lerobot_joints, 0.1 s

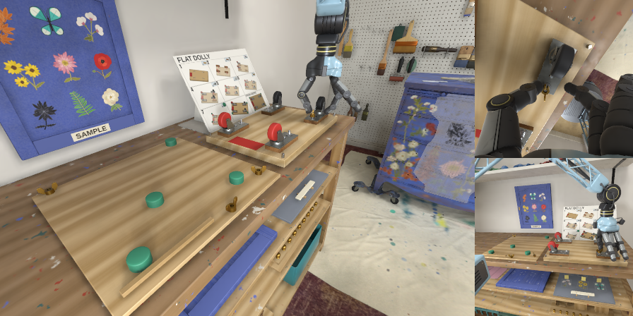R joints 24 51 -43 97 43 51 83, 472 -538 77, -1 -1 -100, -98 -19 1, 40, tips 0 -33 175, 30 121 160, 0 30 178, -30 124 157. Torso joints 497. Base. Camera 357 304 321, 42 -77 -48, -89 -46 -4
{"j1.pos": 24.4, "j2.pos": 51.0, "j3.pos": -43.0, "j4.pos": 97.0, "j5.pos": 43.3, "j6.pos": 51.2, "j7.pos": 83.1, "grip.pos": 26, "thumb_x.pos": 0.0, "thumb_y.pos": -32.8, "thumb_z.pos": 175.4, "index_x.pos": 30.3, "index_y.pos": 121.0, "index_z.pos": 160.3, "middle_x.pos": 0.0, "middle_y.pos": 30.4, "middle_z.pos": 177.7, "ring_x.pos": -30.3, "ring_y.pos": 124.3, "ring_z.pos": 157.2, "t1.pos": 497.3, "forward.pos": 0.0, "left.pos": 0.0, "turn_left.pos": 0.0}

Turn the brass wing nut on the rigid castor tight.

{"j1.pos": 26.0, "j2.pos": 50.6, "j3.pos": -42.9, "j4.pos": 97.7, "j5.pos": 43.3, "j6.pos": 50.7, "j7.pos": 81.3, "grip.pos": 26, "thumb_x.pos": 0.0, "thumb_y.pos": -32.4, "thumb_z.pos": 175.3, "index_x.pos": 30.3, "index_y.pos": 124.8, "index_z.pos": 156.6, "middle_x.pos": 0.0, "middle_y.pos": 30.5, "middle_z.pos": 177.6, "ring_x.pos": -30.3, "ring_y.pos": 124.2, "ring_z.pos": 157.3, "t1.pos": 497.3, "forward.pos": 0.0, "left.pos": 0.0, "turn_left.pos": 0.0}
